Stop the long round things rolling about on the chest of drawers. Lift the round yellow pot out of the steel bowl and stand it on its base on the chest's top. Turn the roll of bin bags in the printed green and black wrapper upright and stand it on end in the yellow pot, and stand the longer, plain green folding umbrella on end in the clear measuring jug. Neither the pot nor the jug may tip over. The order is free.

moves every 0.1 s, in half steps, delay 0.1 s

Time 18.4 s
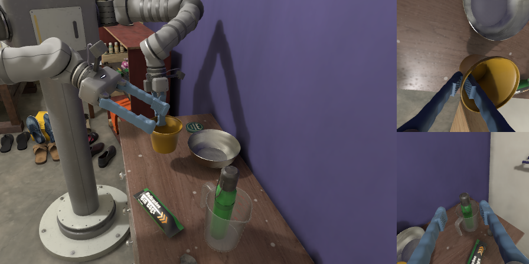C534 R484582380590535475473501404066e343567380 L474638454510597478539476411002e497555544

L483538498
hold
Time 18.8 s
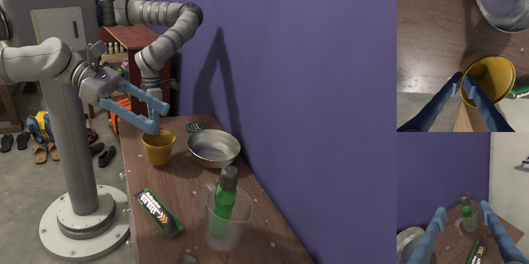C534 R484582380590535475473501404066e343567380 L471644454510597477539476411002e496558542

hold
L503504503501506498500
L505508504501512496500
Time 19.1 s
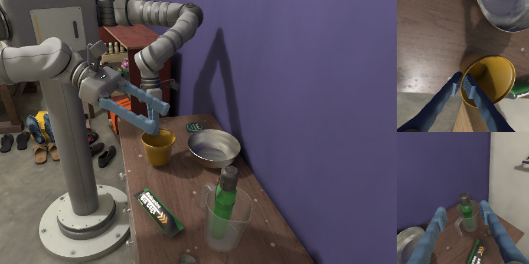C534 R484582380590535475473501404066e343567380 L471644454509597477539476411002e496558542

L507516504501518496500
L507522504501520493500
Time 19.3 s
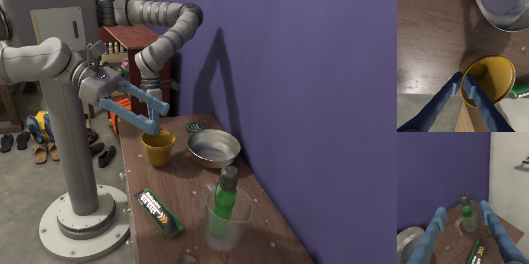C534 R484582380590535475473501404066e343567380 L471645454510597478535476410002e497558542

L506526505501516496500
L503528503
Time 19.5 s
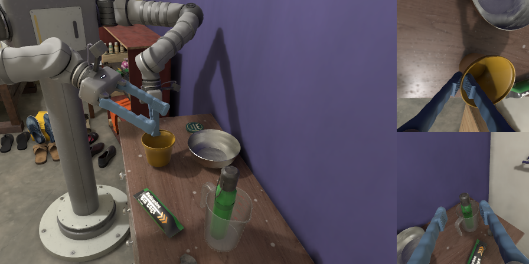C534 R484582380590535475473501404066e343567380 L472647454510597477529475408002e497559542

L500524503
L500520500
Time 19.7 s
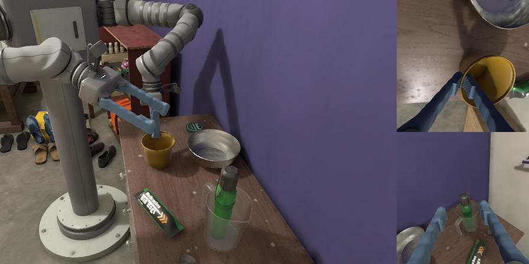C534 R484582380590535475473501404066e343567380 L472649455510597477527475407002e497560542

hold
L500512500
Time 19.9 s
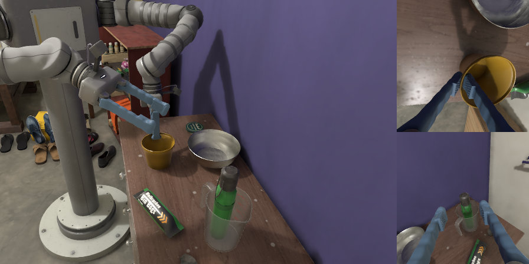C534 R484582380590535475473501404066e343567380 L472650455510597477527475407002e497560543

R501500498
hold
hold
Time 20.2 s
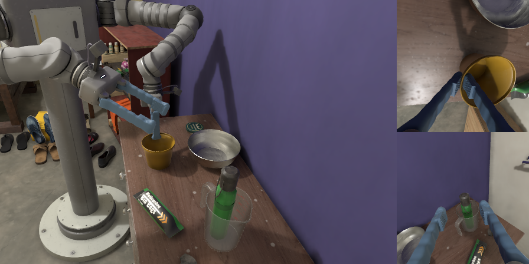C534 R484582380590535475473501404066e343567380 L472650455510597477527475407002e497560543

L500506500
L500502500501500498536
L500500500
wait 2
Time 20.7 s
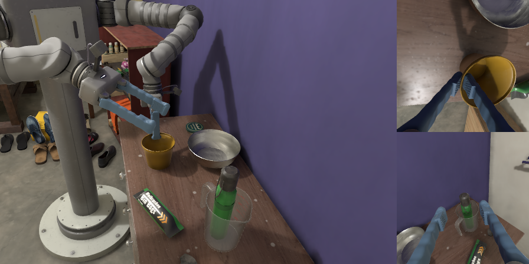C534 R484582380590535475473501404066e343567380 L472650455510597477526475407002e497560543

hold
hold
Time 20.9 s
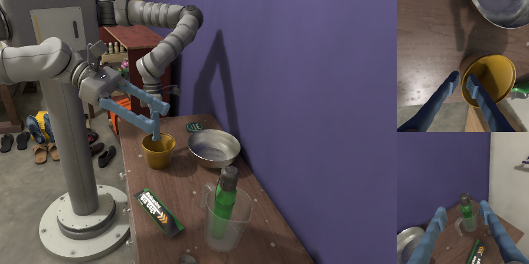C534 R484582380590535475473501404066e343567380 L472650455510597477526475407042e497560542

hold
hold
R499496502500502503521 L497486503
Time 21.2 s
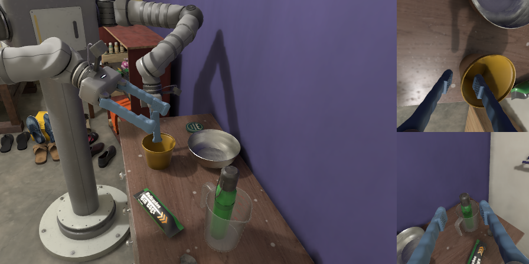C534 R484582380590535475473501404066e343567380 L472650455510597477526475407042e497560542

R497492503505508507500 L496468507
R496482505507514514500 L494438516
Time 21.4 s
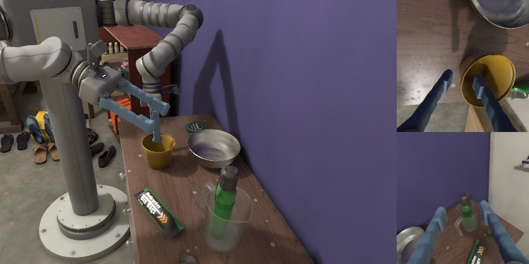C534 R484581380590536474472501404068e344566380 L472648455510597477526475407042e497559543

R495474506512522520500 L492416525499500502500
R493470508515526526500 L490398536
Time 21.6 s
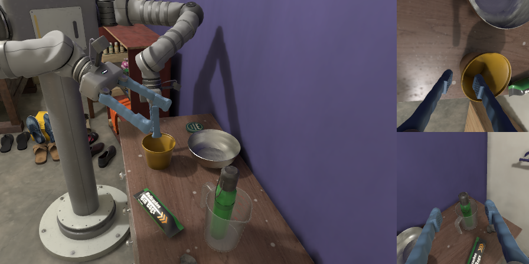C534 R483579381586541471467502406087e346563381 L471642457510597477526475407042e497555545

R491470511516530527500 L487394549e497432553
R490480512516530527500 L485398558503500500500
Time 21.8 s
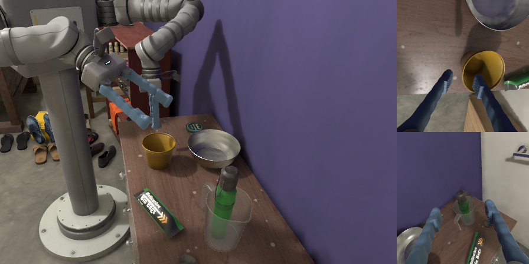C534 R483576382579551465457504410087e350557382 L470631461510597476526474407042e497550550

R488502511515528526500 L485406564
R489538509515526523500 L487426555
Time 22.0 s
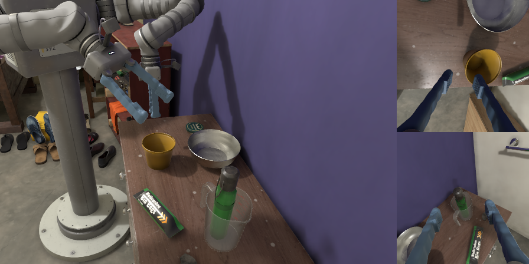C534 R482576382574556462452504413087e354552384 L469625465510597477526475407042e496545555

R492574506512522520500 L492446543
R495604506511520518500 L495470525
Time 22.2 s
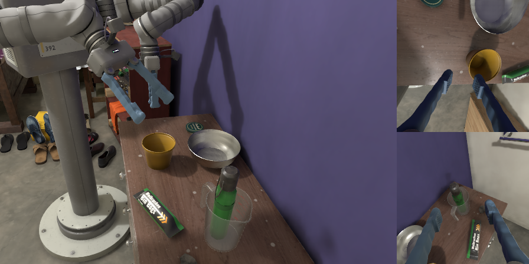C534 R481581383567562459445505416087e358550385 L468619469510597477527475407042e496542559

R496622505510516516500
R495630506508516515500 L499496504
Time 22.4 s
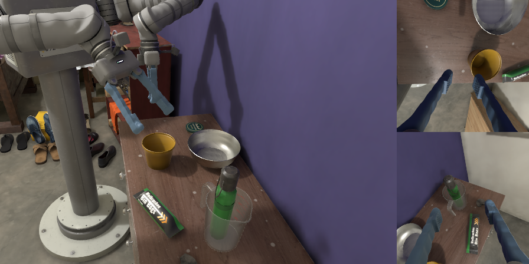C534 R481590383562566458441504419087e360553386 L468618471510597477527475407042e496541560

R495636506508516515500
R493634505507516514500
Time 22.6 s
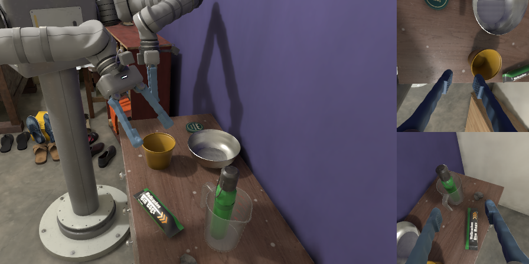C534 R480601384558570457437503422087e363556387 L468618471510597478527476407042e496541560

R495634506510516513500e532560512
R492636506510514513500e534550513
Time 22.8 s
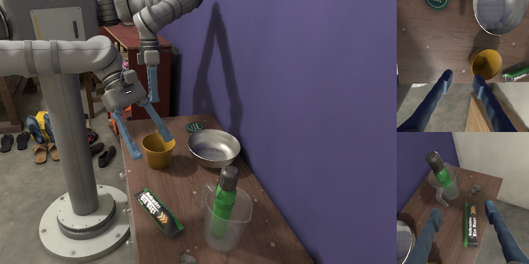C534 R480612384553573456434503425087e366560387 L468618471510597478527476407042e496541561

R493634508510514513500e537542518
R495630506507514514500
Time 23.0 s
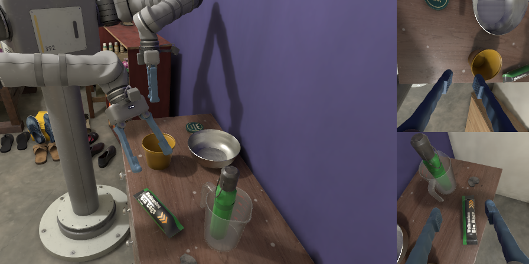C534 R479624385548576456431502428087e369564389 L468618471510597478527476407042e496541560

R495620506508514512500e539534523
R495600506507512511500e534522519
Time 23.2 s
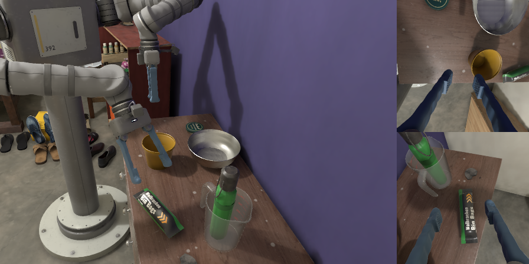C534 R479634385543579456428501431087e372567391 L468618471510597478527476407042e496541560

R496572505505508507500e524512515
R497542503502504504500
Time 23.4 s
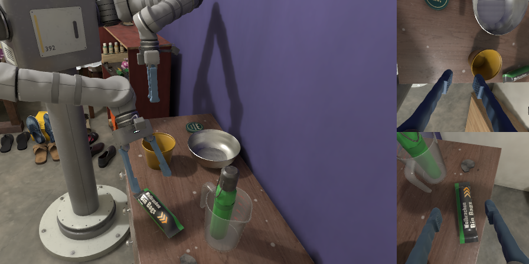C534 R479641386540580456426500433087e375569392 L468618471510597478527476407042e496541560

hold
hold
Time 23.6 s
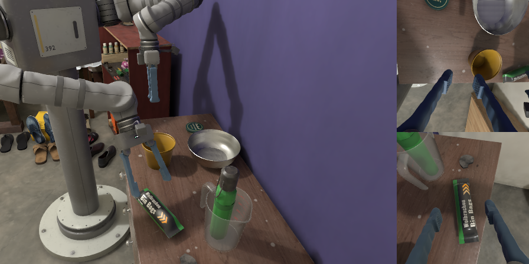C534 R478643386539581456425500434087e375569392 L468618471510597478527476407042e496541560

hold
hold
R501516498
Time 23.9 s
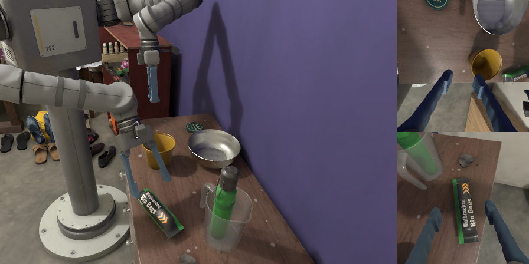C534 R478643386539581456425500434087e375569393 L468618471510597478527476407042e496541560

R503536497
R505564497
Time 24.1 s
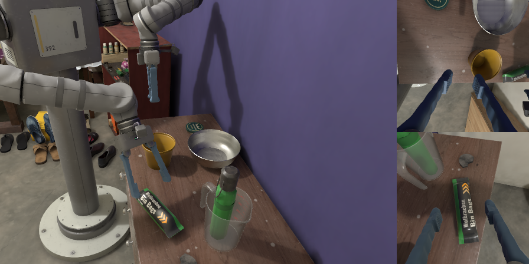C534 R479646386539581456425500434087e376570393 L468618471510597478527476407042e496541560

R508582494
R507586495502500501500
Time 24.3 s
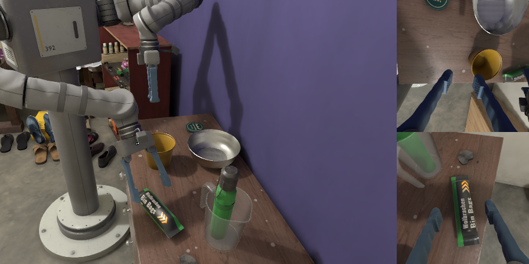C534 R479652385539581456425500434087e377574394 L468618471510597478527476407042e496541560

R505578494
R504560495e512526513
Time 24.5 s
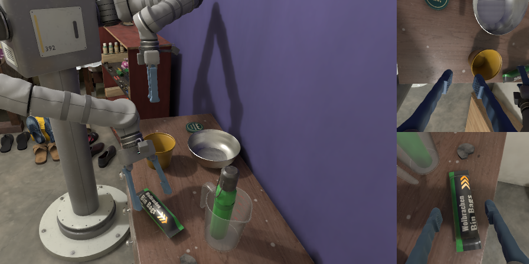C534 R480659385538581456425500434087e378578395 L468618471510597478527476407042e496541560

R503542497e511512509
R503524497e506502505
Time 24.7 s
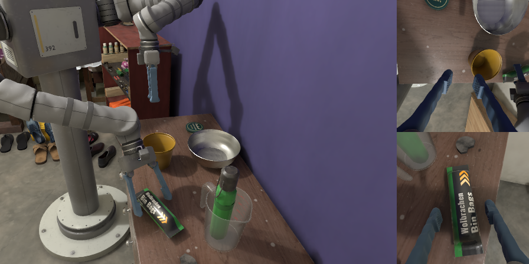C534 R480663384538581456425500434087e379580396 L468618471510597478527476407042e496541560

Re503500503
hold
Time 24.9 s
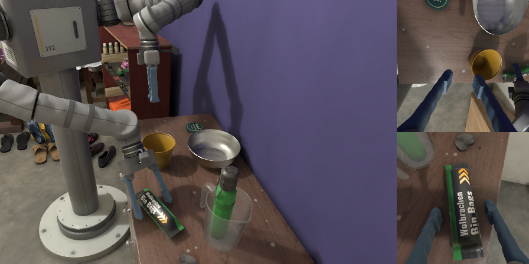C534 R480664384538581456425500434087e379580397 L468618471510597478527476407042e496541560

R500500500500500500460
R500498500500500500460
R500498500500500500460
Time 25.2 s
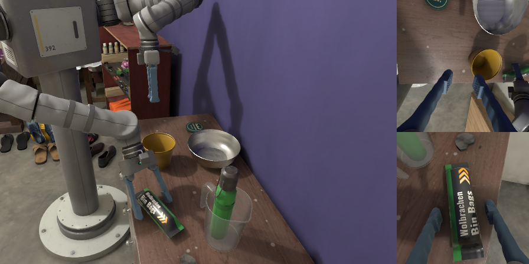C534 R480664384538581456425500434087e379580397 L468618471510597478527476407042e496541560

R500500500
R500500500500500500460
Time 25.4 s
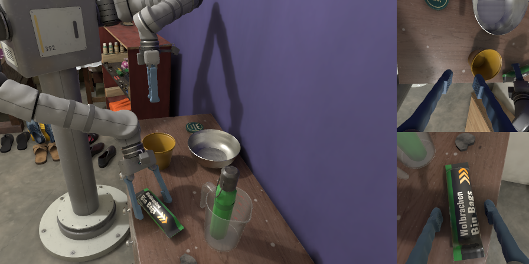C534 R480664384538581456425500434064e379580397 L468618471510597478527476407042e496541560

R500500500500500500460
R500500500500500500490
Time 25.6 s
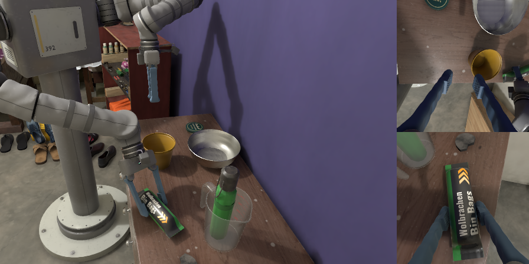C534 R480664384538581456425500434049e379580397 L468618471510597478527476407042e496541560

R500500500500500500490
R500500500500500500490
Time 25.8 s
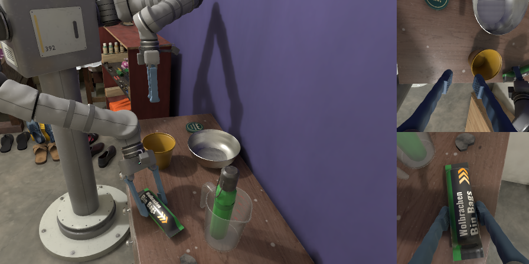C534 R480664384538581456425500434049e379580397 L468618471510597478527476407042e496541560

hold
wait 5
R500484500503502500500
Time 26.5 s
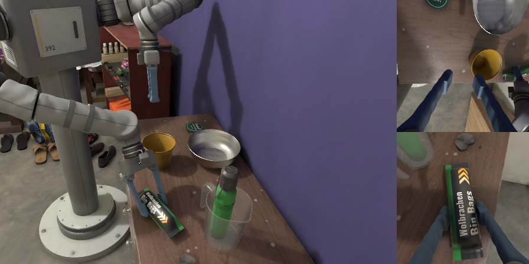C534 R480664384538581456425500434049e379580397 L468618471510597478527476407042e496541560

R499464502506504500500
R499430504513506500500
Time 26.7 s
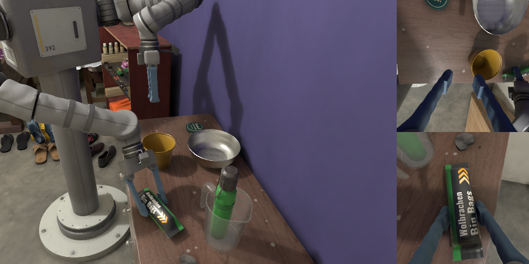C534 R480663384538582457424501434049e379579396 L468618471510597478527476407042e496541560

R498404511520508504500
R497386521529512506500
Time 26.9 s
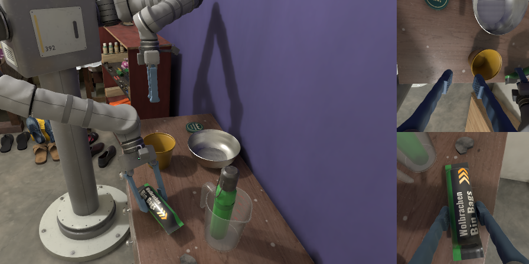C534 R480656385537584460423503436049e378574395 L468618471510597478527476407042e496541560

R495380533533514507500
R495380546539516507500
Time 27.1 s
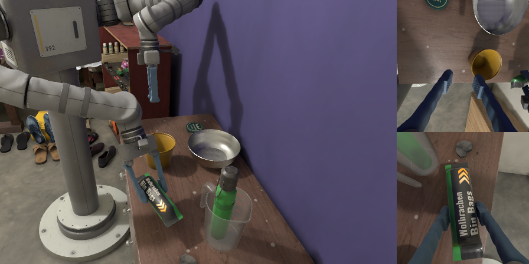C534 R480646387534588466421507440049e378568394 L468618471510597478527476407042e496541560

R494384553543518508500
R493384557545518509500
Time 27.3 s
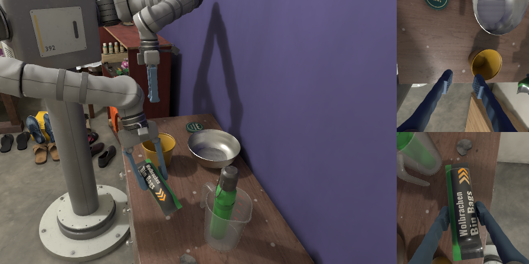C534 R479637391530592475418512445049e378563394 L468618471510597478527476407042e496541560

R495384559545520509500
R493384560545518509500
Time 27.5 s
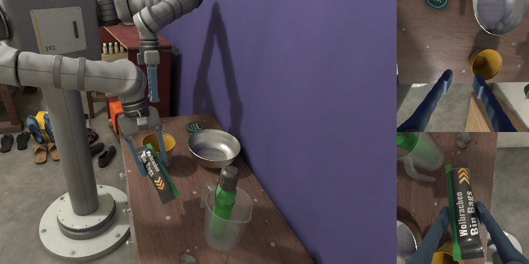C534 R478627396527595486414516451049e378559395 L468618471510597478527476407042e496541560

R493384560545520509500
R493386560546518508500e511464512
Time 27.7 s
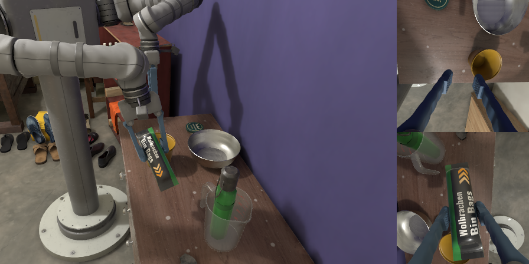C534 R478618400523597497411520458049e379555396 L468618471510597478527476407042e496541560

R495388559546520508500
R493406557545518509500
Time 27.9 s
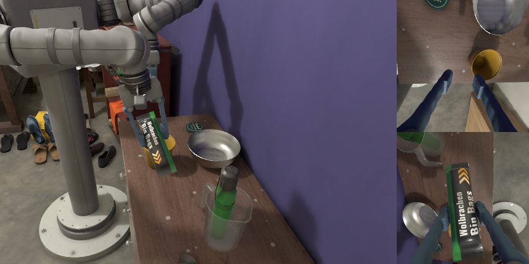C534 R477609405521597508409523466049e380552397 L468618471510597478527476407042e496541560

R494424553543518508500
R495456551543518508500
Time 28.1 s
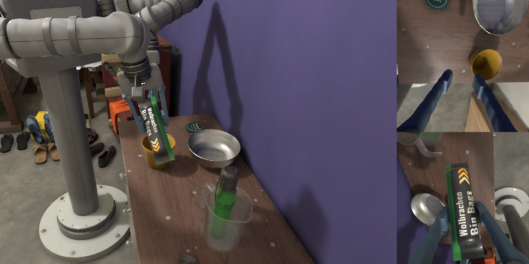C534 R477602410519596519407524474049e381550398 L468618471510597478527476407042e496541560

R495484546543520508500
R496504544545520509500
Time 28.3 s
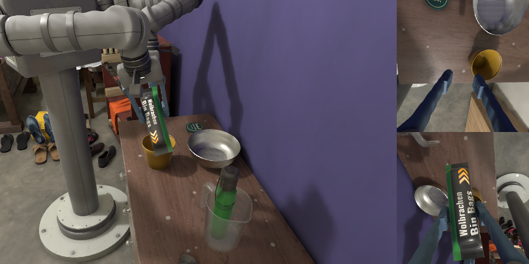C534 R476600414519594530405525482049e382551398 L468618471510597478527476407042e496541560

R495512543545520509500
R495516543546518508500
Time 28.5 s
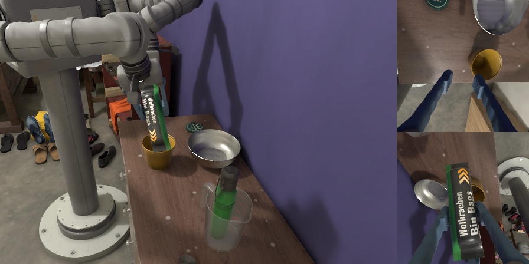C534 R476601418518590541403524490049e382555397 L468618471510597478527476407042e496541560

R496516541544518506500
R496516541543518508500
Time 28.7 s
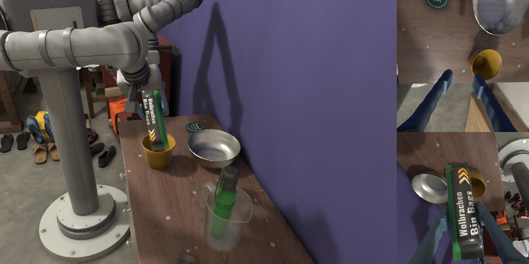C534 R475602421518584551403522498049e381559397 L468618471510597478527476407042e496541560

R496516541543520508500
R498516543545520509500
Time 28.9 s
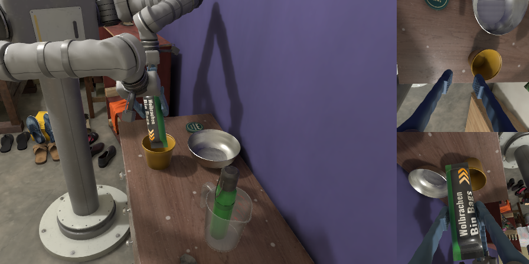C534 R475604424519578560402520506049e380564396 L468618471510597478527476407042e496541560

R496514541546520508500
R496514541546518508500
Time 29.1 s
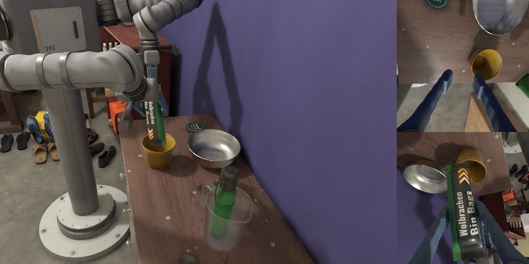C534 R475605429522568570402515516049e379569395 L468618471510597478527476407042e496541561

R497514540545518509500
R497514540543518508500
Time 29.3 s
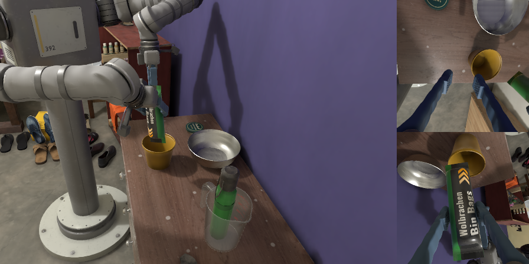C534 R475606431523561575403511521049e377575394 L468618471510597478527476407042e496541561

R497512537540516508500
R497510529532514506500
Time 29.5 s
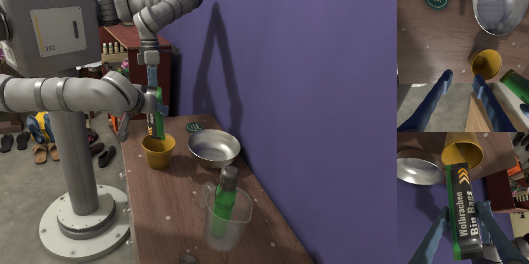C534 R475607435526553581404506527049e376581394 L468618471510597478527476407042e496541561

R497506521525510505500
R500504513514506502500
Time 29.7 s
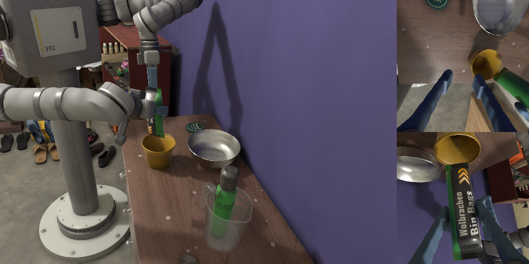C534 R474608437528547584405502530049e374585394 L468618471510597478527476407042e496541560

hold
hold
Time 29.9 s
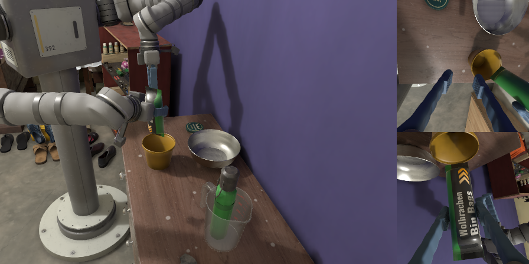C534 R474608437529544585405501532049e373586394 L468618471510597478527476407042e496541560

hold
hold
R498514499
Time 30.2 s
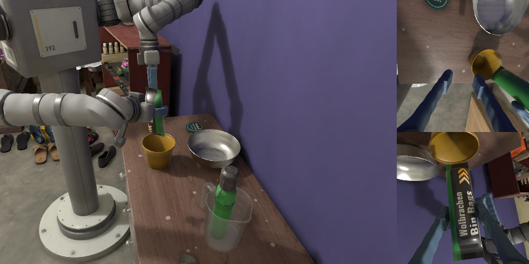C534 R474608437529544585405501532049e373587394 L468618471510597478527476407042e496541560

R498534499
R498560499
